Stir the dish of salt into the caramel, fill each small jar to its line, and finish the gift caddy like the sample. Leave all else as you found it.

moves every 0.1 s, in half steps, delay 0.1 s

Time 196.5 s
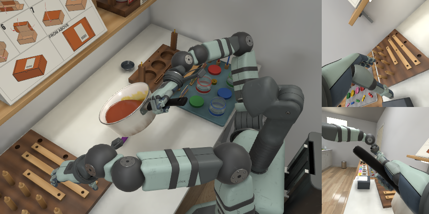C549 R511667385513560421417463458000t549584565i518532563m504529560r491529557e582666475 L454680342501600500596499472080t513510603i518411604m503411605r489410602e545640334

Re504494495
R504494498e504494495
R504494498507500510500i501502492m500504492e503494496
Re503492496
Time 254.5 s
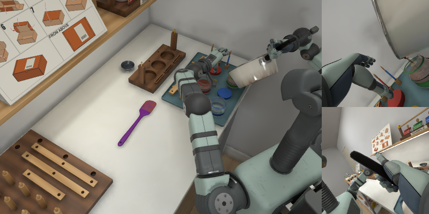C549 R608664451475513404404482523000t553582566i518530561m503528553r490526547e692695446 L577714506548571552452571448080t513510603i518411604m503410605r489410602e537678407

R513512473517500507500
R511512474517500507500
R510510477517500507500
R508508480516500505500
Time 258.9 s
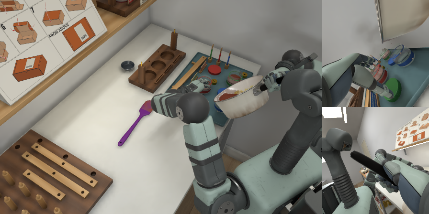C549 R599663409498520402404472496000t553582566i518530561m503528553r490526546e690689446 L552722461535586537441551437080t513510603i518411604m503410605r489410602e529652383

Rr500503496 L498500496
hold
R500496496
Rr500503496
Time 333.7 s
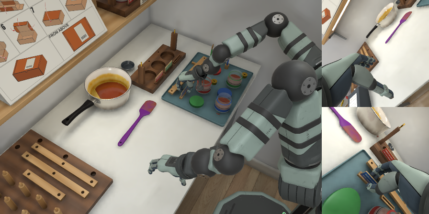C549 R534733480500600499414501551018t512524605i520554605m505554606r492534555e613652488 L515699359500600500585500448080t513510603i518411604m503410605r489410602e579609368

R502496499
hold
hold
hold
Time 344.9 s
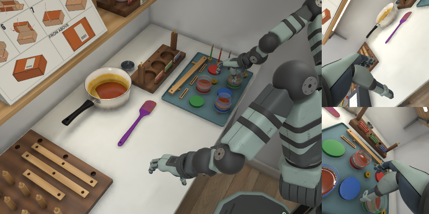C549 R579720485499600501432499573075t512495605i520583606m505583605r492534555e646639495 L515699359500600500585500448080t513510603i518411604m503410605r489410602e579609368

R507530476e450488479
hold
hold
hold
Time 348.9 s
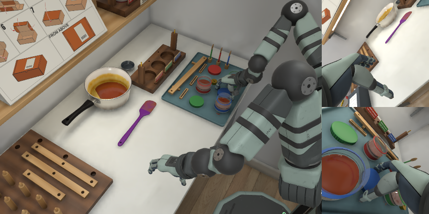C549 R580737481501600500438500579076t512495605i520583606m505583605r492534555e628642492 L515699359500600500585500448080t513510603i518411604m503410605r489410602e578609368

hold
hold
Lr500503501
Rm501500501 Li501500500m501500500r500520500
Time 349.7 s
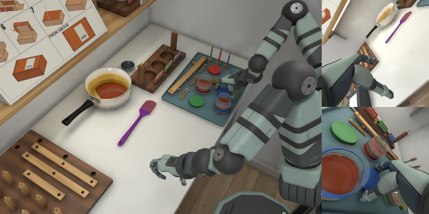C549 R581737481501600500438500579075t512495605i520583606m505583606r492534555e628642492 L515699359500600500585500448080t513510603i519411604m505410605r491463578e578609368

hold
Lr500500495
Lr500499496
hold
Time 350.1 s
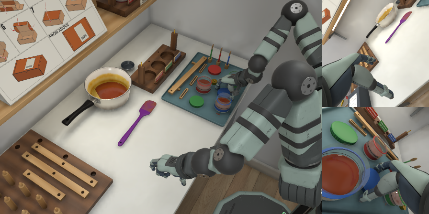C549 R580737481501600500438500579075t512495605i520583606m506583605r492534555e628642492 L515699359500600500585500448080t513511603i520411604m505410605r491467558e578609368

Rt500502500i500497500m500496500 Li500503501
Rt500503500i500496500m500495500 Lt500492502i500506502m500504501r500500499
Rt500503500i500496500m500495500 Lt500499501i500502501m500501500r500501500
Rt500503499i500496499m500495500 Lt500496501i500503501m500502500
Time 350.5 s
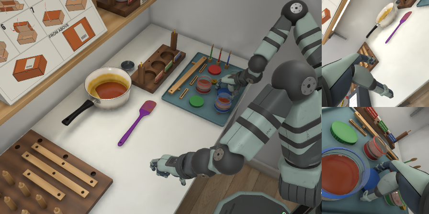C549 R580737481501600500438500579069t512498605i520580606m506579605r492534555e628642492 L515699359500600500585500448080t513507604i520415606m505412606r491466555e578609368

Rt500503499i500496499m500495500 Lt500501500i500499500
Rt500503500i500496500m500495500 Li500499500
Rt500505500i500494500m500495500
Rt500506500i500493500m500495500
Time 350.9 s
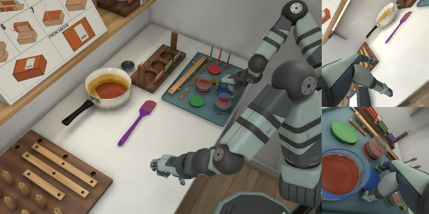C549 R580737481501600500438500579061t512501604i520575605m505575605r492534555e628642492 L515699359500600500585500448080t513507604i520414606m505413605r491467555e578609368

Rt500501500i500499500m500499500
Rt501511500i500496500m500495499r500500499
Rt501523499i499490500m500490499r500500497
Rt502532496i499485499m499486497
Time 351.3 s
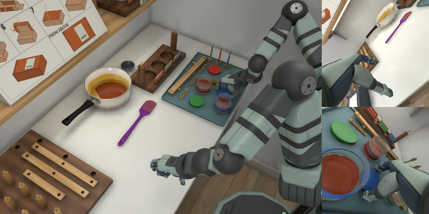C549 R580737481501600500438500579058t512502604i520573605m505573605r492534555e628642492 L515699359500600500585500448080t513508604i520414605m505413605r491467555e578609368

Rt502530497
Rt502531496i499483499m500484497r500500498
R501492497r500500498 L504496503502504499500
R501476497r500500498 L507490512508510498500
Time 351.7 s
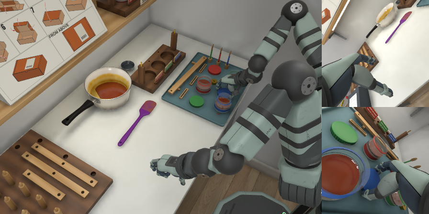C549 R580737481501600500438500579056t512504605i520573605m505572605r492534552e628642492 L515699359500600500585500448080t513508604i520414605m505413605r491467555e578609368

R501454497 L512482523516518496500
R501434493t502531495r500500498e535466493 L516476530522524495500
R498420488 L518474534525528496500
R495408482e536438470 L517474536525528496500e478496462
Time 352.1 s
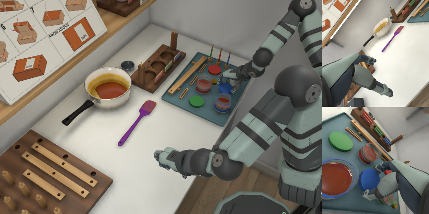C549 R580726481501600500438500579056t512504605i521572605m506572605r492534550e632637490 L518695365504599513577505436080t513508604i520414605m505413605r491467555e578607361

R488416465500506500500r500501498e509426443 L515474537525528496500e473500467
R483446441500516500500e460434424 L515476537525530496500e471502463
R476482425500522500500e425450409 L515476537525530496500
R473512424502522499500e409468401 L514476535526528493500
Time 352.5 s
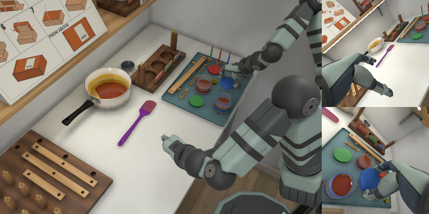C549 R578712472500600500444500583056t512504605i521572605m506572605r492535548e633623479 L521689374511595529562516423080t513508604i520414605m505413605r491467555e573607353

R482530444502518499500i498483498r500501499e419492423 L516476539526528493500e471506450
R495534473 L517474541525530496500e470508443
R502524495 L521474543525528496500e470512439
L523478549526528493500e466520444
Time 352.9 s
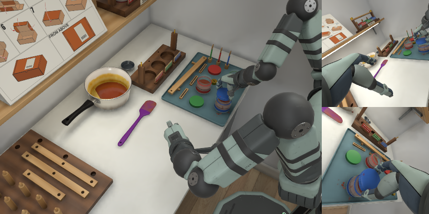C549 R574717462501600501453500588056t512504605i521572605m506572605r492536547e617620464 L524685381521589541547527416080t513508604i520414605m505413605r491467555e568608342

R504502503 L528490558527522490500e461524453
L536508569524514485500e455528479
L545530576518504479500
R503500501 L548550579509492475500
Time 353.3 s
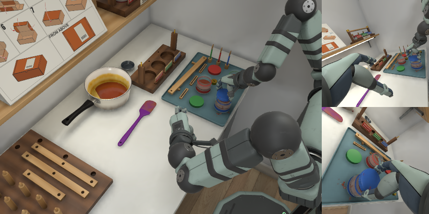C549 R574719462501600501453500588056t512504604i521572605m506572605r492536547e616621464 L531683396537576553536541416080t513508604i520414605m505413605r491467555e561612333

L552562577504484473500
L554564576503480471500
L554566576503480471500
L552564572501480472500e459550572
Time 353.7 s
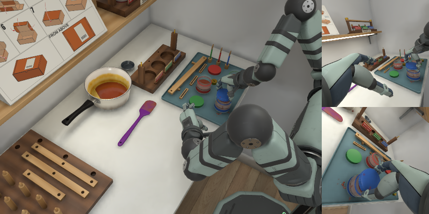C549 R574719462501600501453500588056t512504604i521572605m506572605r492536547e616621464 L542696413546565560554534423080t513508604i520414605m505413605r491467555e552618343

L550566573501480472500e462558577
L551566575502480474500e464570578
L553566574504480473500e468576580
L553564574504480473500
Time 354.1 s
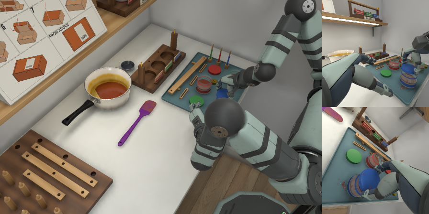C549 R574719462501600501453500588056t512504604i521572605m506572605r492536547e616621464 L552709427549556567568523431080t513508604i520414605m505413605r491467555e543630358

Rt503531495i498484498 L551564575503480471500
L550564573501480472500
L548558565501482477500
L540548554503486480500
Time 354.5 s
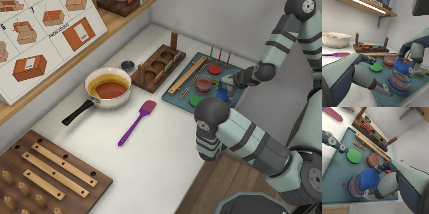C549 R574719462501600501453500588056t513504604i520572605m506572605r492536547e616621464 L564724445549544575582506443080t513508604i520414605m505413605r491467555e541648375

L526532536501490486500
L512512514
hold
hold
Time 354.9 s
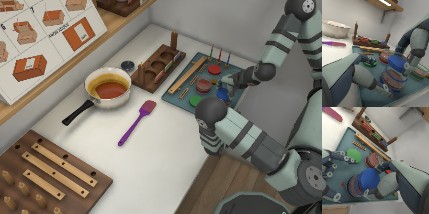C549 R574719462501600501453500588056t513504604i520572605m505572605r492536547e616621464 L568729452548539579585500448080t513508604i520414605m505413605r491467555e542656383

hold
hold
L501500497
L498500496
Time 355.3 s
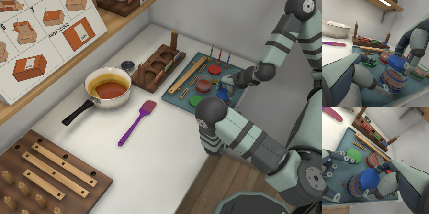C549 R574719462501600501453500588056t513504604i520572605m505572605r492536547e616621464 L568729452548539578585500448080t513508604i520414605m505413605r491467555e543656383

R504500498
hold
hold
R502498499
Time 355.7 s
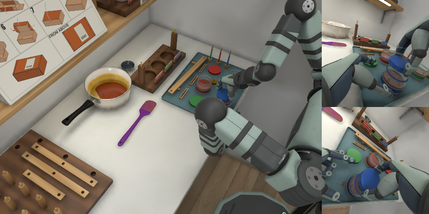C549 R575719462501600501453500588056t513504604i520572605m505572605r492536547e616621464 L568729452548539578585500448080t513508604i520414605m505413605r491467555e542656383

L504500500
L519506515
L535512531
L538516537
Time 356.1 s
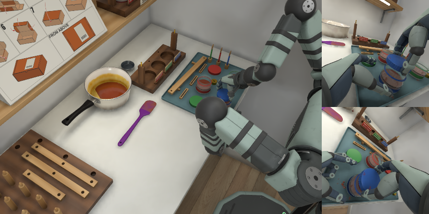C549 R574719462501600501453500588056t513504604i520572605m505572605r492536547e616621464 L570730454548539578585500448080t513508604i520414605m505413605r491467555e543657384

L529516534
L522514529
L518512525
L512508514
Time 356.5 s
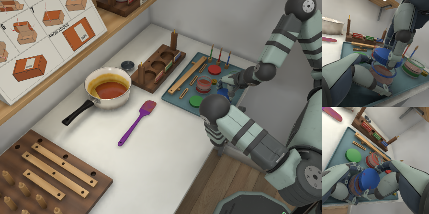C549 R575719462501600501453500588056t513504604i520572605m505572605r492536547e616621464 L576734461548539578585500448080t513508604i520414605m505413605r491467555e547660389

Lr500499500
hold
hold
hold
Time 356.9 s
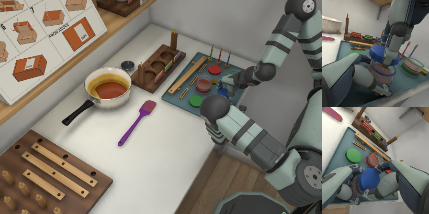C549 R575719462501600501453500588056t513504604i520572605m505572605r492536547e616621464 L577735463548539578585500448080t513508604i520414605m505413605r491466555e547661390

Lt500497500i500502500m500502500
Rt501531495 Lt500494500i500504500m500505500
Li500504500
Lt500495500i500504500m500505500
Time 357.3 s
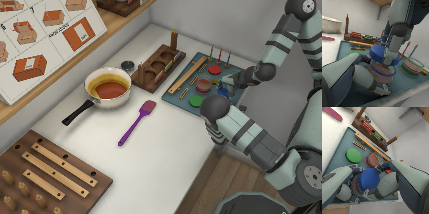C549 R575719462501600501453500588056t513504604i520572605m505572605r492536547e616621464 L577735463548539578585500448074t513503604i520417605m505416605r491466555e547661390

Lt500494500i500505500m500505500
Lt500498500m500505500
Li500504500m500505500
Lt500501500i500499500m500501500
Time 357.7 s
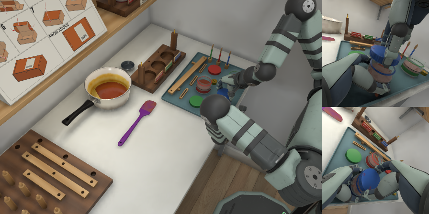C549 R575719462501600501453500588056t512504604i520572605m505572605r492536547e616621464 L577735463548539578585500448065t513500604i520422605m505421605r491466555e547661390

Lt500486501i500504501m500504500
Lt501469498i499512501m500511499r500500498
Lt503456491i499520499m500519497
Li499521499m500520497r500500498
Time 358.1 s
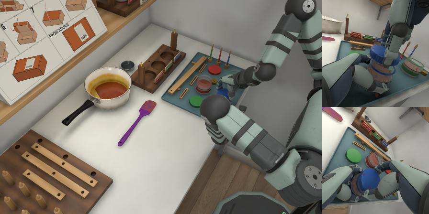C549 R575719462501600501453500588056t512504604i520572605m505572605r492536547e616621464 L577735463548539578585500448061t513497605i520423606m505422605r491466554e547661390

Lm499521497r500500498
Li499521499r500500498
L502498499r500500498
Lr500500498
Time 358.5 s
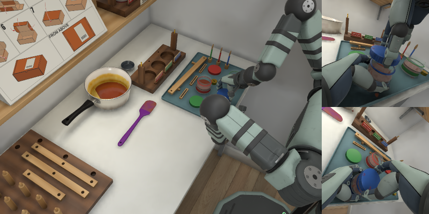C549 R575719462501600501453500588056t512504604i520572605m505572605r492536547e616621464 L577735463548539578585500448060t513496605i520423606m505422605r491466552e547661390

hold
Lr500500498
hold
Lr500499498
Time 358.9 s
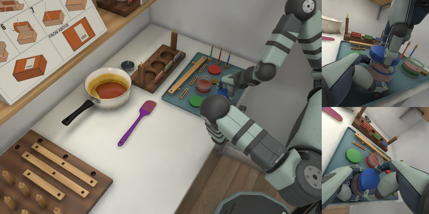C549 R575719462501600501453500588056t512504604i520572605m505572605r492536547e616621464 L577735463548539578585500448060t513496605i520423606m505422605r491466550e547661390

hold
R504500500
R505504502 Lr500499499
R504504503
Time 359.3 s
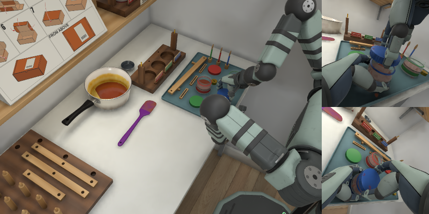C549 R575719463501600501453500588056t512504604i520572605m505572605r492536547e616621464 L577735463548539578585500448060t513496605i520423606m505422605r491465548e547661390

R503504501
R503504501
R503504501
R504502503
